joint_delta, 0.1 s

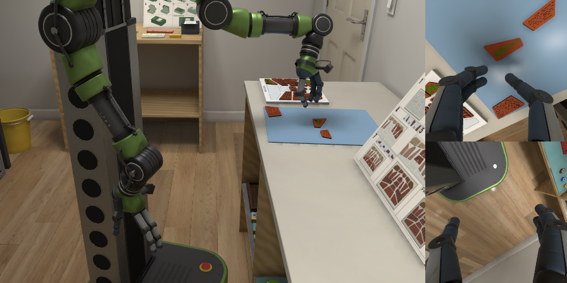R joints 2 -26 58 8 -63 13, 58 -218 650, 12 -9 -99, 94 -32 14, 126, tips 0 -75 146, 12 74 147, -12 74 147. L joints 23 4 83 26 -110 38, 453 329 892, 16 4 -99, -50 -86 -11, 30, tips 0 24 146, 12 -23 146, -12 -23 146. Torso joints 804. Base. Camera 477 -991 1347, -24 87 -43, 96 27 1

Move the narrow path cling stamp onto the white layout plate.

R499500500501500500500i500500500m500500500 L352540454393481325501t500500499i500500500m500499500 B500500500
